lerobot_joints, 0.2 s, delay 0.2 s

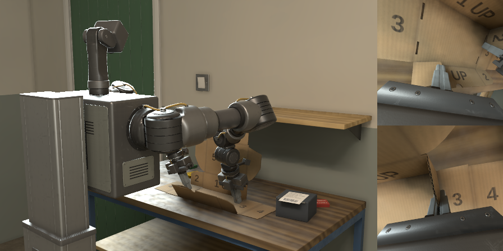R joints 94 12 -120 89 -56 -15 -15, 608 -114 17, 35 1 -94, 3 -100 0, 3. L joints 97 21 -117 107 -44 -9 -6, 517 68 53, 18 -34 -93, -1 -94 34, 0. Torso joints 700. Base. Camera -758 -1097 598, 73 66 -17, 67 -74 -1
{"right_j1.pos": 94.2, "right_j2.pos": 11.6, "right_j3.pos": -120.2, "right_j4.pos": 88.6, "right_j5.pos": -55.6, "right_j6.pos": -14.9, "right_j7.pos": -14.8, "right_grip.pos": 2, "left_j1.pos": 97.0, "left_j2.pos": 21.2, "left_j3.pos": -117.0, "left_j4.pos": 107.2, "left_j5.pos": -44.0, "left_j6.pos": -8.7, "left_j7.pos": -5.9, "left_grip.pos": 0, "t1.pos": 700.4, "forward.pos": 0.0, "left.pos": 0.0, "turn_left.pos": 0.0}

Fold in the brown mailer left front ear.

{"right_j1.pos": 92.5, "right_j2.pos": 11.0, "right_j3.pos": -121.0, "right_j4.pos": 86.3, "right_j5.pos": -54.4, "right_j6.pos": -14.3, "right_j7.pos": -16.5, "right_grip.pos": 3, "left_j1.pos": 100.9, "left_j2.pos": 22.2, "left_j3.pos": -115.6, "left_j4.pos": 109.3, "left_j5.pos": -46.5, "left_j6.pos": -9.2, "left_j7.pos": -3.8, "left_grip.pos": 0, "t1.pos": 699.1, "forward.pos": 0.0, "left.pos": 0.0, "turn_left.pos": 0.0}
